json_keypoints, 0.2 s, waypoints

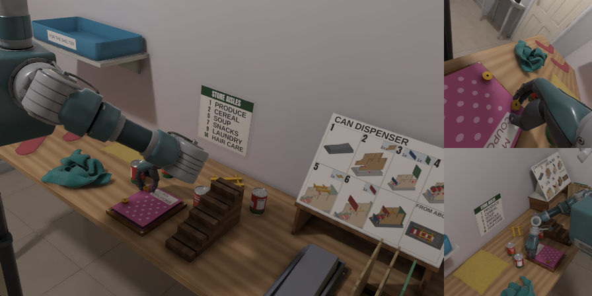R 426 16 45, -1 -1 -100, -42 91 -1, 28, tips 15 25 125, 24 69 125, 6 68 126, -10 40 66, -21 39 60. Base. Camera -227 -974 861, 63 62 -47, 73 -68 10
{"arm": {"points": [426.7, 17.1, 165.0, 436.0, -5.8, 45.2, 415.9, 37.6, 44.9], "thumb": [15.0, 25.4, 124.6], "index": [23.9, 68.9, 125.4], "middle": [6.5, 67.7, 125.6], "ring": [-9.6, 40.4, 65.8], "little": [-21.3, 38.8, 59.8]}, "base": [0.0, 0.0, 0.000]}

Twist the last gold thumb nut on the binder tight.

{"arm": {"points": [426.7, 20.1, 165.3, 444.6, 4.4, 45.4, 408.3, 33.0, 45.1], "thumb": [15.0, 27.3, 124.6], "index": [23.8, 68.0, 125.1], "middle": [6.5, 65.6, 125.6], "ring": [-9.6, 40.3, 65.5], "little": [-21.2, 38.8, 59.8]}}
